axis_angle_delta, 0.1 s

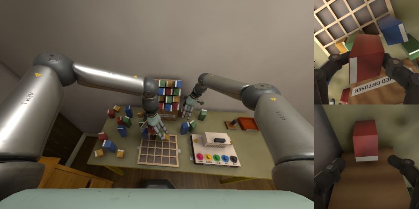R 674 -220 101, 4 25 -97, -99 15 0, 60, tips 0 -40 145, 23 102 129, 0 38 146, -23 102 129. L 446 30 195, -1 0 -100, 59 81 -1, 34, tips 0 27 144, 23 -89 140, 0 -25 146, -23 -89 140. Base. Camera 135 -1 766, 66 0 -75, 1 -100 0

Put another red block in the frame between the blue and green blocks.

right position: 0.0 0.0 0.0; gripper: 6.1; thumb: 0.0 -0.1 0.0; index: 0.0 -0.1 0.1; middle: 0.0 0.0 0.0; ring: 0.0 -0.1 0.1
left position: -1.2 -2.6 -0.8; rotation: -0.03 0.00 1.00 9.1; gripper: 1.9; thumb: 0.0 -2.3 -0.9; index: 0.0 -0.1 0.0; middle: 0.0 3.4 -1.5; ring: 0.0 0.0 0.0
base: 0.0 0.0 0.0
